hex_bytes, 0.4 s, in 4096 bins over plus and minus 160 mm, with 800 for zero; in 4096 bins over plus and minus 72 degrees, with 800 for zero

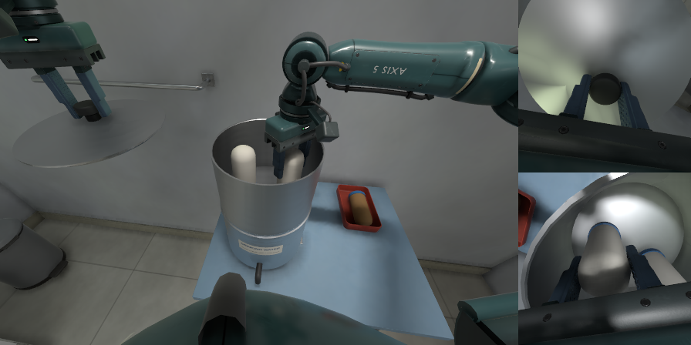R 68 279 323, 0 100 0, -82 0 -57, 55. L -299 150 329, 1 100 0, -99 1 -13, 35. Base. Camera 1252, 0 68 74, 100 0 0

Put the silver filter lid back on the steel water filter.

8057FB80180080189E914800800800800800800FFF800800800
